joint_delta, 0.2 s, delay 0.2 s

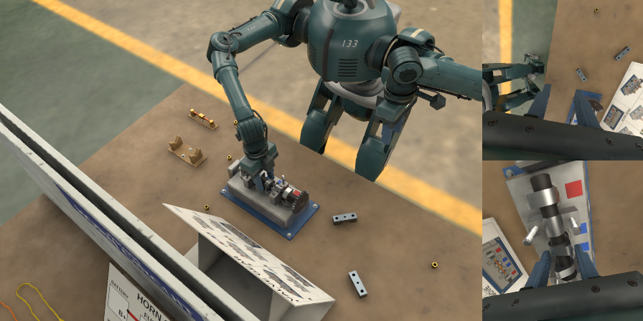R joints 103 4 -111 68 -67 71 -31, 517 40 102, 0 12 -99, -100 0 0, 40. L joints 135 70 -99 115 -61 113 -41, 330 319 315, 1 -1 -100, 100 0 1, 40. Torso joints 332. Base. Camera 1056 628 1141, -41 -51 -76, -66 73 -14

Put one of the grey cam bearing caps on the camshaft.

R538514516519515535512500 L454498486472448469431500 B500500500
